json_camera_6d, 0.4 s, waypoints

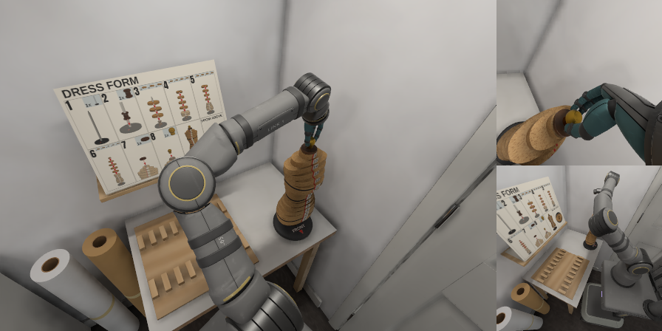R 184 -76 686, 0 74 67, 60 -54 59, 21, tips 12 18 104, 21 51 105, 5 52 106. Base. Camera 829, 0 -74 -67
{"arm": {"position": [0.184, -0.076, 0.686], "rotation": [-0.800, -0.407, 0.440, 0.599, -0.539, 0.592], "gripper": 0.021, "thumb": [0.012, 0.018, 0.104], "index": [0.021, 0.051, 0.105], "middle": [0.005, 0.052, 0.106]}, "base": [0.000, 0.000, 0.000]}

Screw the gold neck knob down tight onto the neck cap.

{"arm": {"position": [0.184, -0.074, 0.685], "rotation": [-0.048, -0.673, 0.738, 0.999, -0.029, 0.038], "gripper": 0.006, "thumb": [0.014, 0.035, 0.100], "index": [0.019, 0.043, 0.102], "middle": [0.005, 0.040, 0.101]}, "base": [0.000, 0.000, 0.001]}
